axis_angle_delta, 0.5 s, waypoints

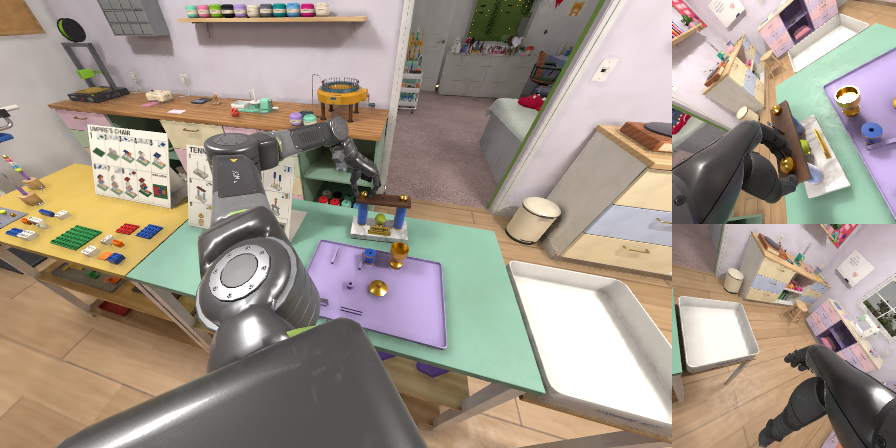R 456 -209 381, 0 0 -100, 100 0 0, 96, tips 15 -12 123, 21 106 124, 4 106 125, -13 107 122, -28 104 102. L 375 627 164, -2 0 -100, -90 43 1, 28, tips 15 -25 125, 24 -68 125, 6 -68 126, -10 -43 56, -22 -42 51. Base. Head 66 42. Camera 31 79 616, 30 67 -68, 91 -41 -1

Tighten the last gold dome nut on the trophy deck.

right position: 0.0 0.0 0.0; thumb: 0.0 0.0 0.0
left position: 0.0 -0.2 0.1; rotation: 0.01 -0.01 1.00 47.3; gripper: 2.8; thumb: 0.0 -0.1 0.0; index: 0.0 0.0 0.0; middle: 0.0 0.0 -0.1; ring: 0.0 0.1 0.8; little: 0.1 0.4 0.7
base: 0.0 0.0 0.0
